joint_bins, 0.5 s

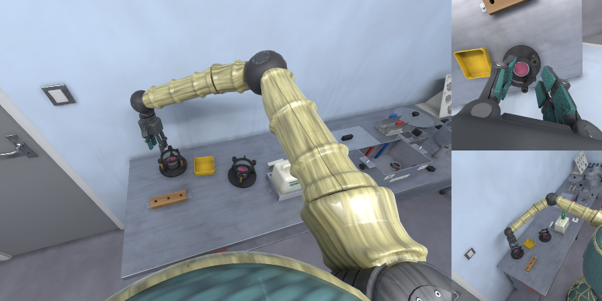R joints 100 13 62 76 -73 -69 95, 847 56 222, 0 0 -100, 60 80 0, 46. Torso joints 798. Base. Head -20 46. Camera 126 -27 848, 66 -23 -71, -34 -94 0

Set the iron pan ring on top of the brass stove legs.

127 130 131 131 125 126 130 105 129 128 128 128 128 128
